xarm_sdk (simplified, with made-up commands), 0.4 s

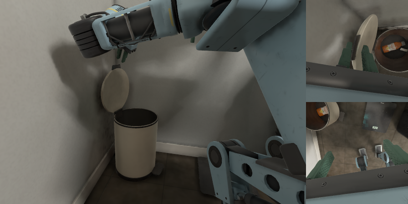R 491 88 755, 0 0 -100, 0 -100 0, 110. L 681 450 653, 52 21 -83, -48 -72 -49, 22. Camera -207 456 729, 92 -19 -34, -19 -98 5
right.set_servo_cartesian([490.9, 88.0, 754.8, -179.8, 0.0, 0.0])
right.set_gripper_position(850)
left.set_servo_cartesian([680.5, 449.9, 652.8, -149.3, -15.8, -42.9])
left.set_gripper_position(174)

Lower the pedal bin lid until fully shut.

right.set_servo_cartesian([491.0, 88.0, 754.9, -179.8, 0.0, 0.0])
left.set_servo_cartesian([687.7, 467.4, 665.1, -147.4, -15.7, -44.4])
left.set_gripper_position(176)
